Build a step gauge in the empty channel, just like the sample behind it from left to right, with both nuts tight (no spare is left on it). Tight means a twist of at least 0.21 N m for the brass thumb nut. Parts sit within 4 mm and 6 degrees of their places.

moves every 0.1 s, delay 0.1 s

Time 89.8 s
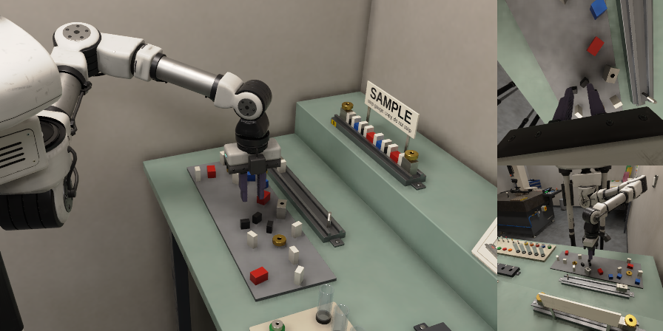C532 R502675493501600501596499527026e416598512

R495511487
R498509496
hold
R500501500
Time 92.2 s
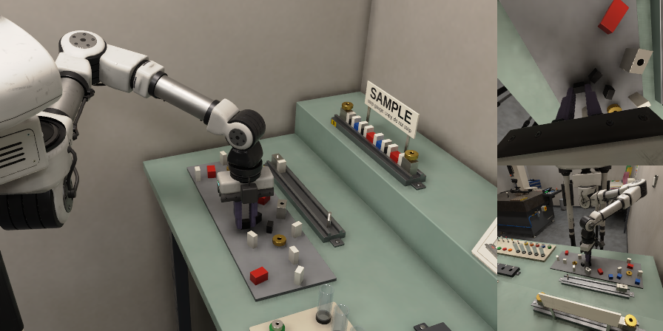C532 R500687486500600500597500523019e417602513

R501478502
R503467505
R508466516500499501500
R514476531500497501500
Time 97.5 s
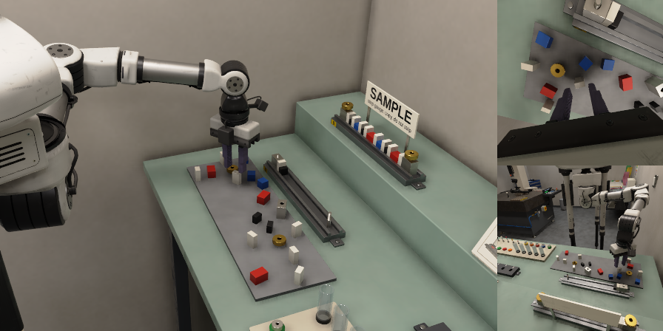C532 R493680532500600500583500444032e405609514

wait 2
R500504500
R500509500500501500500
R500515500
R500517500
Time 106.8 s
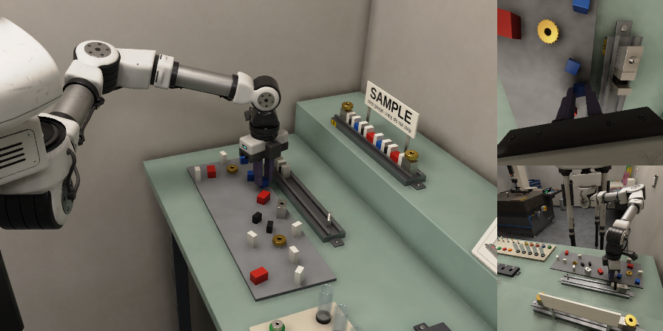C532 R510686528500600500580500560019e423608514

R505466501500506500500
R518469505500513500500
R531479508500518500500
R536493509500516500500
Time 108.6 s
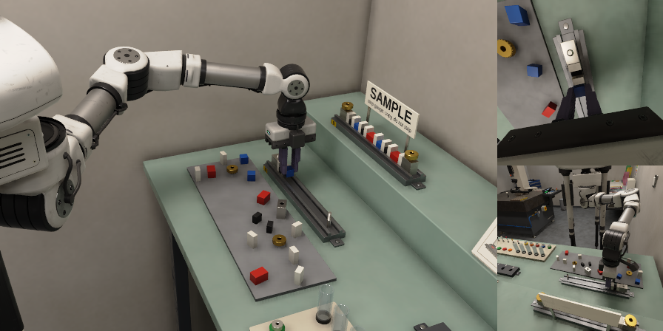C532 R525683533500600499593500538019e438610512

R500508502
R499506502
R499503502
hold
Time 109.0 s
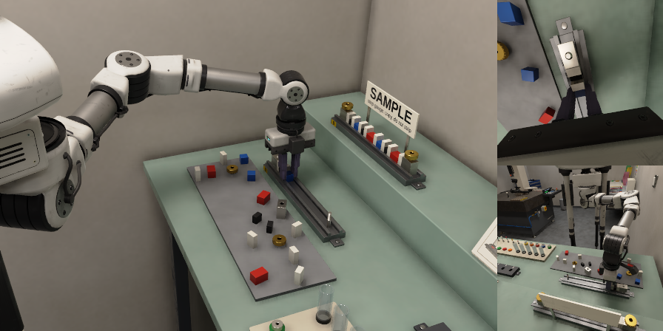C532 R525686533500600500593500538019e438612513

hold
R500501500500500500515
R500501500500500500513
hold
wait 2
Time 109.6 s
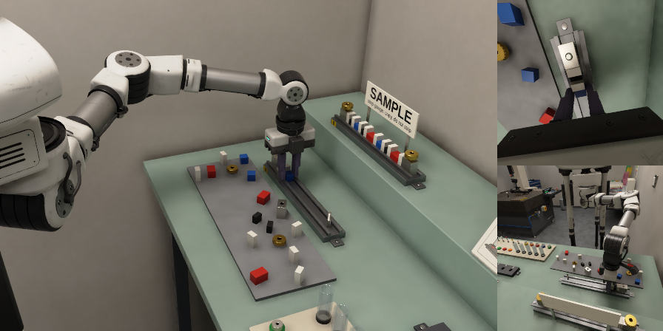C532 R525686533500600500593500538031e438612513

hold
R500498500
R500491500
R500482498
R500475487500498500500
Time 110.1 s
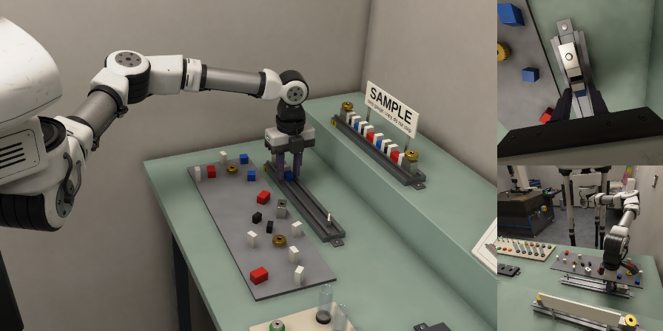C532 R525685533500600500593500538032e438612513

R501473474500495500500
R502481455500491500500
R503491441500489500500
R503499432500487500500
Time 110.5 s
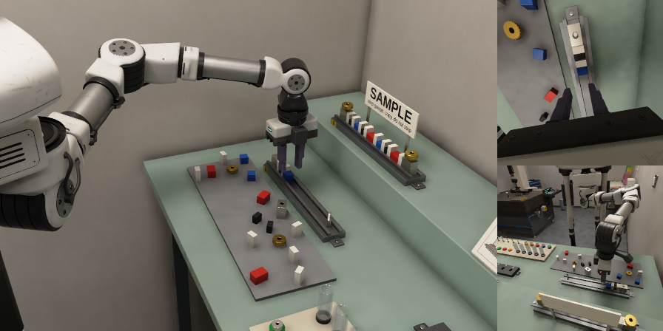C532 R525675524500600500590500544032e437605512

R504500430499486500500
R503501434499488501500
R503501442499491500500e513495495
R502504453499495500500e512498496
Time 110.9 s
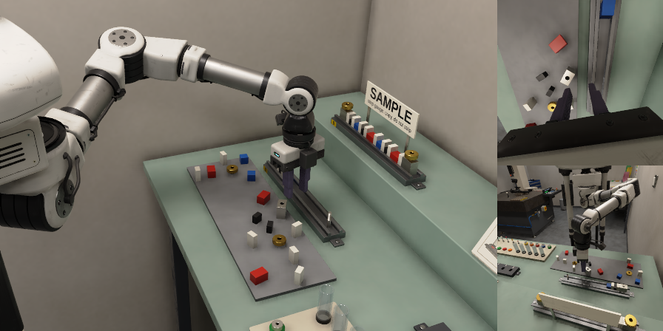C532 R527675497500600500580500559032e439599509

R501507463
R501510477
R501511489
hold
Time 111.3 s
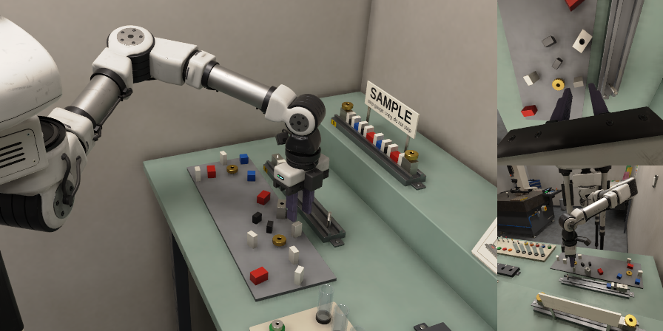C532 R528677481500600500578500563032e444598508

R500503500
R500500500
hold
hold
R500504501500501500500
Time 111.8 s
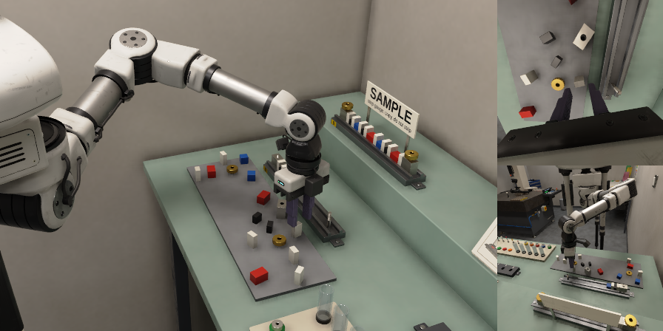C532 R528679480500600500578500563032e444599508

R499509501500502500500
R499515501
R499517501
R500515500
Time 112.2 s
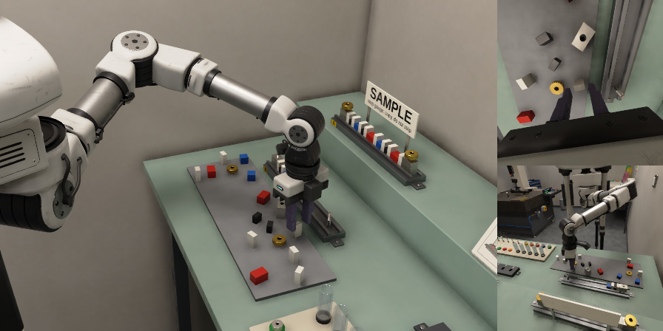C532 R527683480500600500579500562032e444601508

R500509500
R500504500
hold
hold
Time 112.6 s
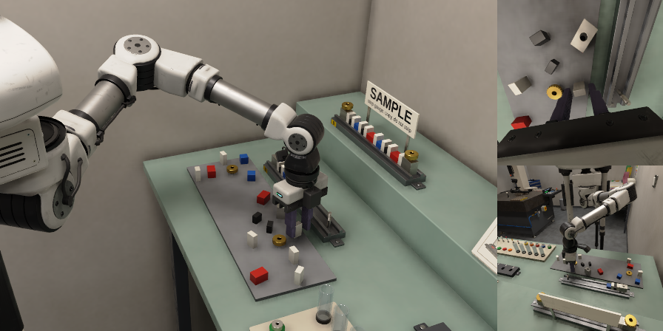C532 R527687480500600500579500562032e445603509

R500500500500500500479
hold
hold
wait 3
R500499500
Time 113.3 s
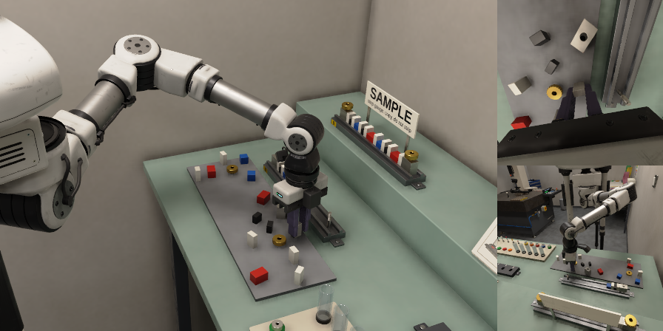C532 R527687480500600500579500562019e445603509

R500492500
R500482501
R500470505500501500500
R500464512500503500500
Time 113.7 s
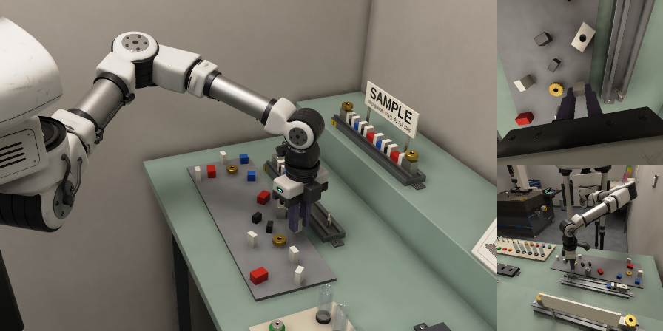C532 R527682481500600500579500562019e445601508

R500471529500506500500
R500482547501509500500
R500493561500512500500
R500498566500514500500
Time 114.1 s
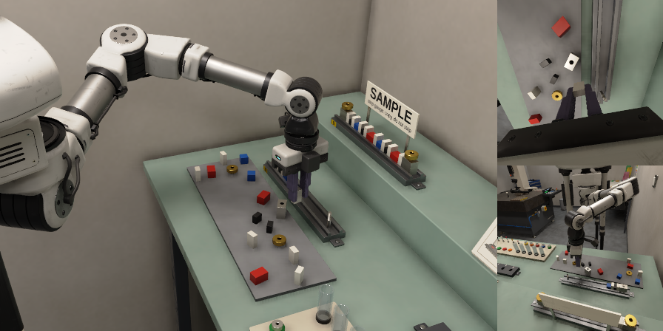C532 R527672495500600500585500553019e440598509

R500500564501512500500
R500500558501510500500
R500501548501506500500
R500504538
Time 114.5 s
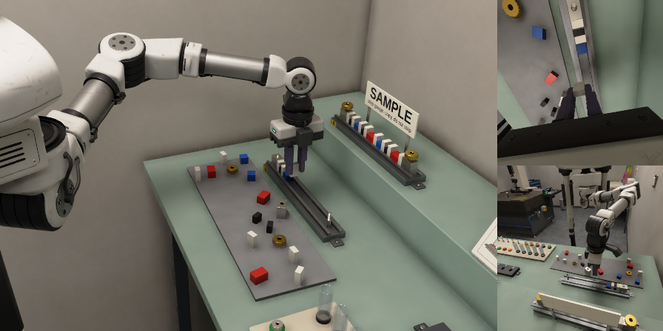C532 R527672519500600499592500539019e438602511

R501507524
R501508512
R500506504
hold
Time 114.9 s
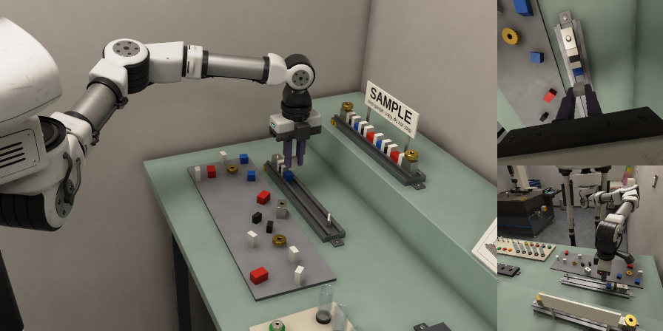C532 R527675528500600499592500538019e439606511

R500500500
hold
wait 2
R500506500
R501512500
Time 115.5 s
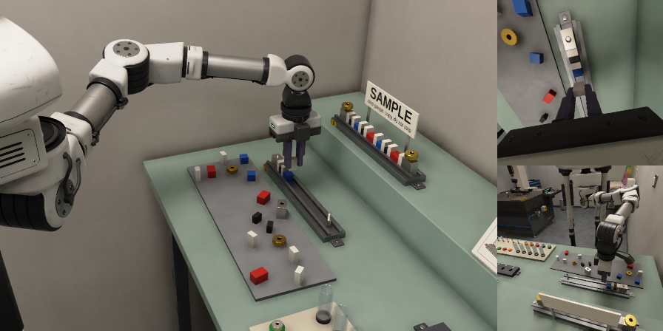C532 R527675528500600500592500539019e439606511

R501518500
R500519501
R499517501
R500512500
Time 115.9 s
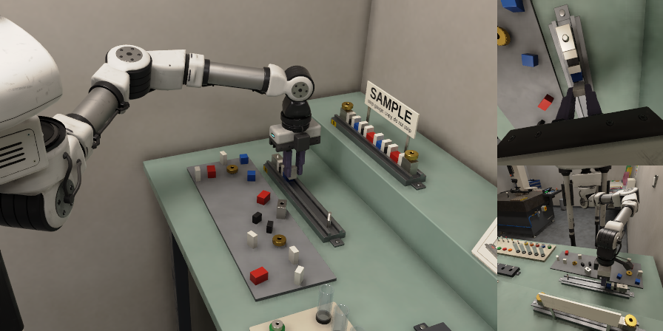C532 R527682528500600500592500538019e440609512

R500507501
R499505502
hold
hold
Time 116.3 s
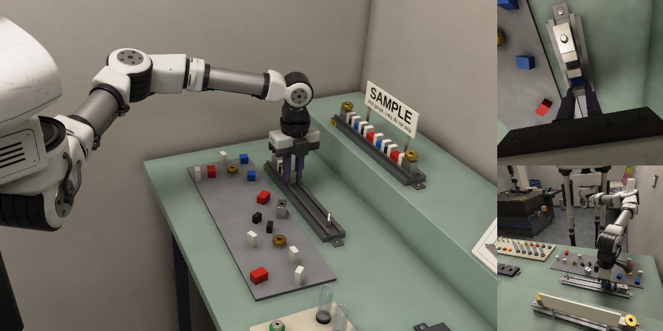C532 R527685529500600500592500538019e440611512

hold
hold
hold
R500500500500500500515
R500500500500500500513
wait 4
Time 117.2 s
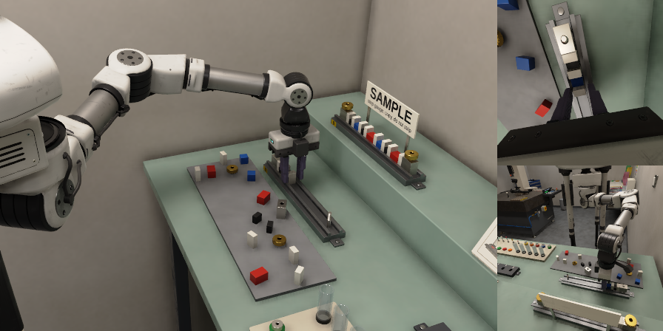C532 R527685529500600500592500539032e440611512

R500495500
R500487500
R496479493500497500500
R489475481500491500500
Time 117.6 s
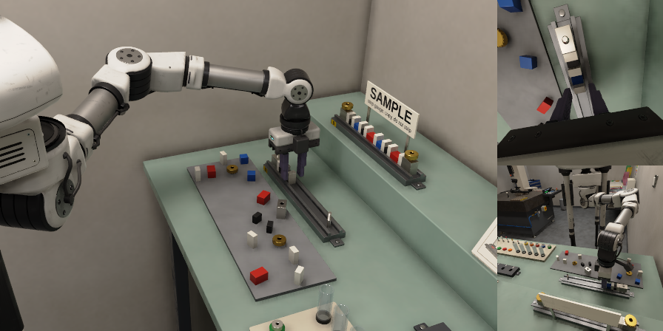C532 R527682529500600500592500539032e439610512

R480479465500483500500
R472489451500475500500e470478500
R468497444499473500500e470480499
R468500444499475500500e474483498
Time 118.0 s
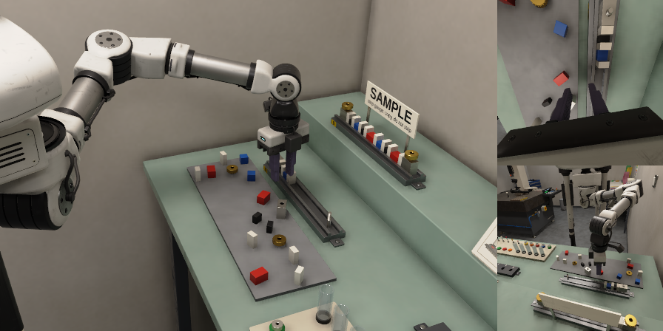C532 R518675513500600501579499562032e431601512

R472503451499482501500e481485497
R477507460499490501500
R484510473
R492511485
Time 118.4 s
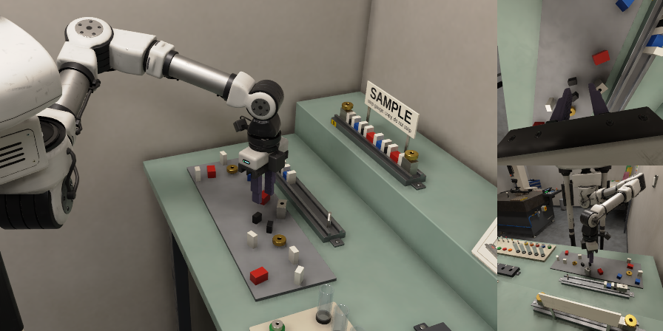C532 R508676495500600501564500577032e422595511

R497509494
R500506498
R500502500
hold
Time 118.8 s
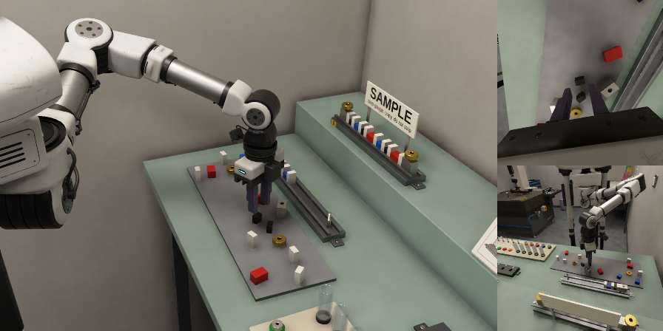C532 R507679492500600500564500577032e422596511

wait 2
R500505501500498500500
R500510501500497500500
R500515500500497500500
R500517500
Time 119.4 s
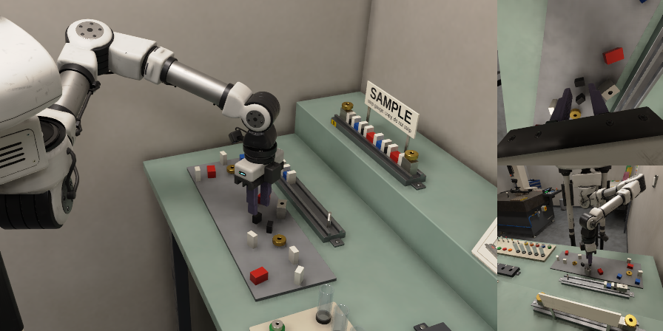C532 R507681493500600500562500578032e422596511

R500515500
R501510500
hold
hold
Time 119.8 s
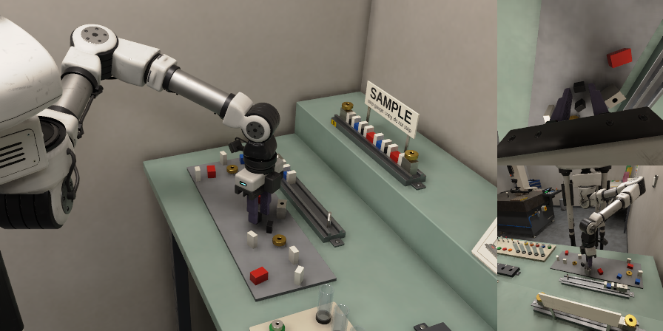C532 R507687493500600500561500579032e424599512

hold
hold
R499500500500500500479
hold
R500500500
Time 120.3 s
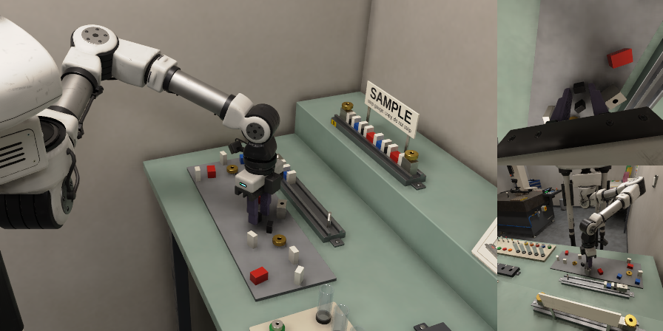C532 R507687493500600500561500579032e424599512

hold
hold
hold
R500499500
R500494500
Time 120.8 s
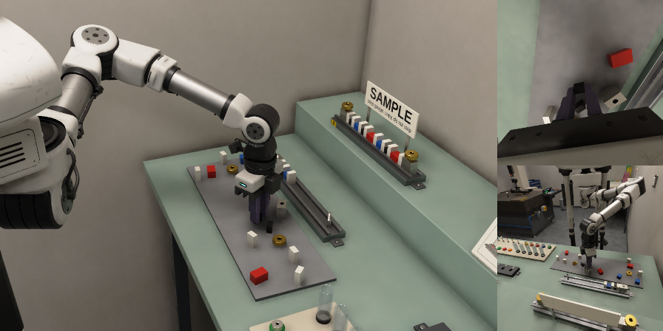C532 R507687493500600500561500579019e424599512

R500486500
R501474502500502500500
R504466505500505500500
R512470518500511500500
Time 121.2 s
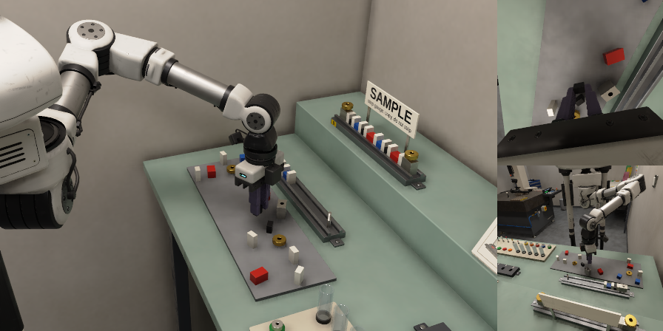C532 R507680493500600500563500578019e422596511

R521480531500517500500
R530491542500524500500
R533496547501528500500
R531499546501525500500
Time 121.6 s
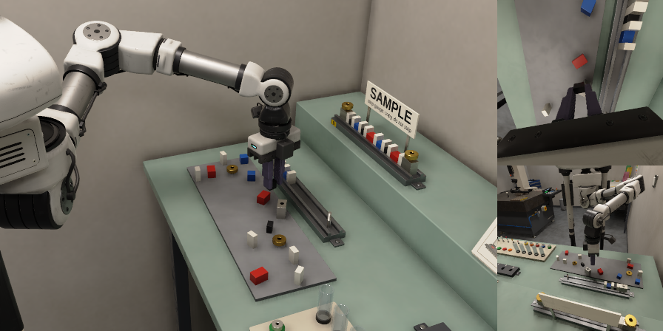C532 R516673506500600499581501559019e426597511

R527500541501519499500
R523503534501511499500
R518505527
R512507517
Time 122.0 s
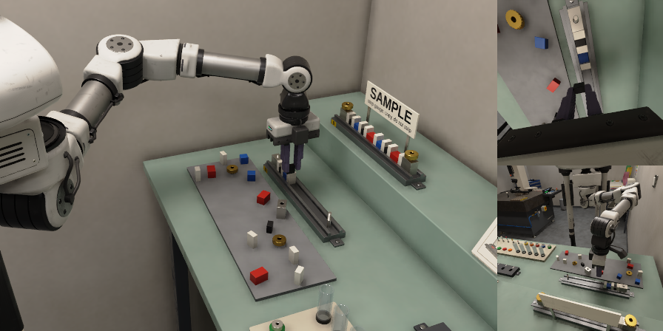C532 R526673522500600499592500538019e436604511

R506508508
R502505502
hold
hold
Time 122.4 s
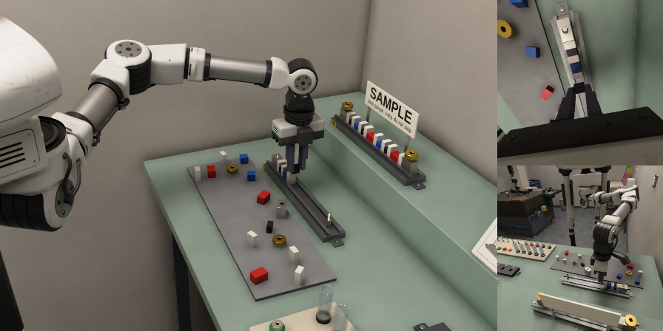C532 R529676525500600500592500538019e440606511

R500500500
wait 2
R499506501
R499512501
R499518501
R500519501
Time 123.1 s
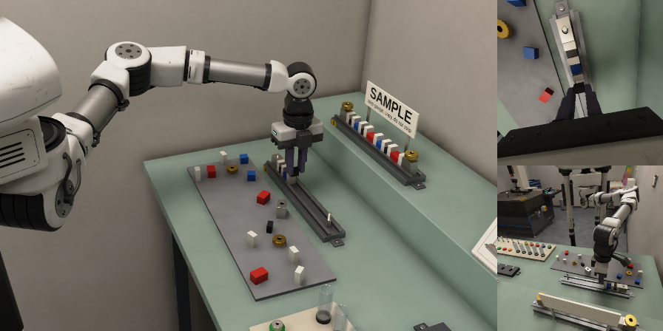C532 R528679526500600500592500539019e440607511

R500518500
R500513500
R499508501
R499505503
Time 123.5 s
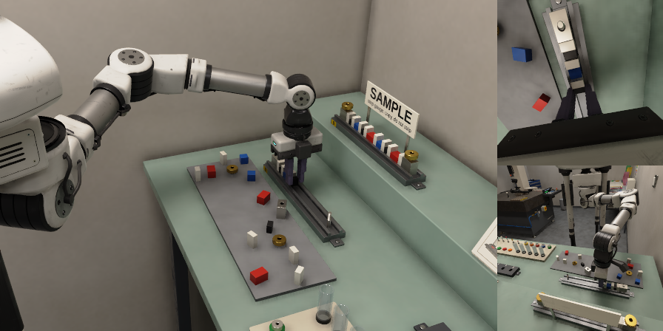C532 R528685526500600500592500538019e440611512

hold
hold
hold
R499501500500500500514
R499501500500500500513
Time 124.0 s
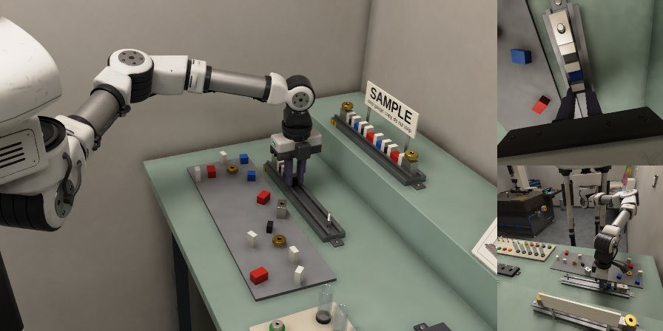C532 R528686526500600500592500539019e440611512

hold
hold
R501496500
R501488500
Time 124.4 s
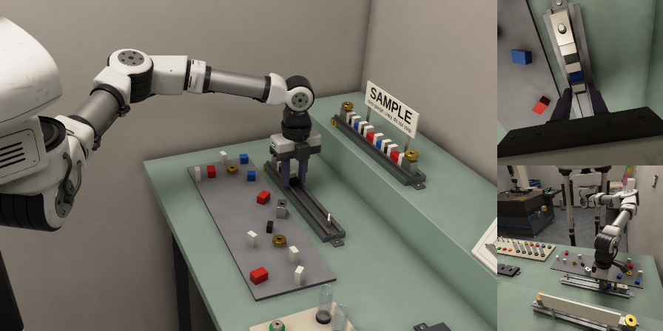C532 R528686526500600500592500539032e440611512

R498479495500504500500
R492473485500511500500
R486475471500520500500
R480486457500531500500e477491503
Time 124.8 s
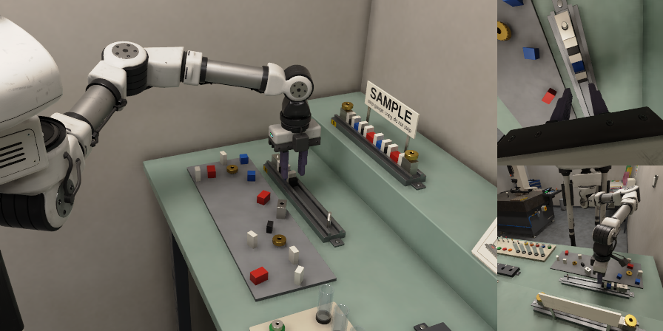C532 R526677522500600500596500529032e438607512

R475495448500539501500
R473500445500544501500
R472501444500546501500
R472501442500547501500
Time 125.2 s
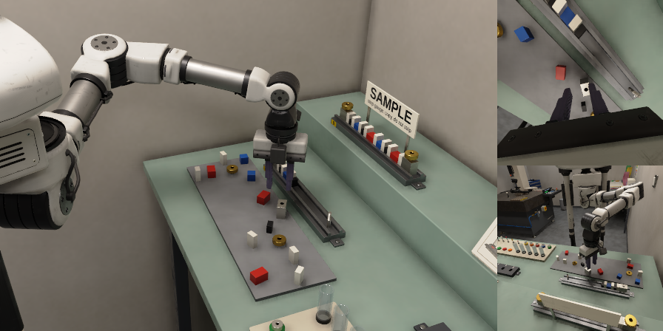C532 R517675502500600500597500475032e429604513

R473501444500542501500
R476501449500532500500
R479503457499520500500
R483506464
